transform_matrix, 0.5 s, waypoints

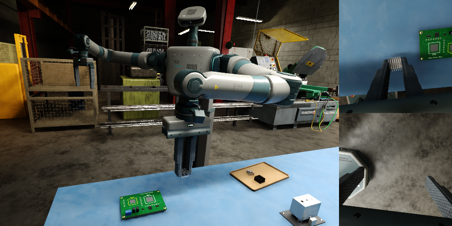R 405 -545 229, 0 0 -100, 0 -100 0, 128. L 681 276 83, -1 0 -100, 77 -64 -1, 24. Camera 1129 471 392, -84 -47 -26, -50 86 5
right matrix: 1.000 -0.002 -0.003 0.405 -0.002 -1.000 0.001 -0.545 -0.003 -0.001 -1.000 0.229; gripper: 0.128
left matrix: 0.636 0.771 -0.012 0.681 0.771 -0.637 0.001 0.276 -0.007 -0.010 -1.000 0.083; gripper: 0.024

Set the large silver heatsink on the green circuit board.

right matrix: 1.000 -0.003 -0.003 0.405 -0.003 -1.000 0.002 -0.545 -0.003 -0.002 -1.000 0.229
left matrix: 0.654 0.757 -0.002 0.761 0.757 -0.654 0.002 0.214 0.000 -0.002 -1.000 0.055; gripper: 0.001
